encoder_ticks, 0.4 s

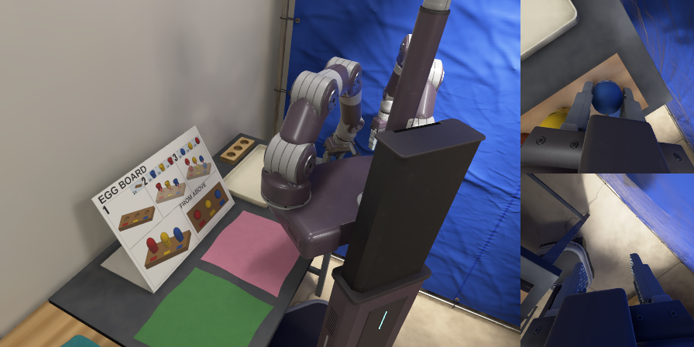R joints 35 37 34 78 0 31 -35, 408 -433 70, -1 1 -100, 1 -100 -1, 62. L joints -57 34 46 67 -39 26 88, 371 -178 72, 35 -3 -94, -6 -100 0, 40. Torso joints 740. Base. Camera -586 575 864, 73 -35 -59, -40 -92 5
2446,2467,2438,2936,2048,2403,1645,62,1399,2431,2573,2809,1599,2341,3052,40,740,0,0,2048

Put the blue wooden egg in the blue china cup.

2394,2366,2481,3043,2044,2353,1592,62,1400,2402,2563,2835,1618,2352,3027,64,741,0,0,2048
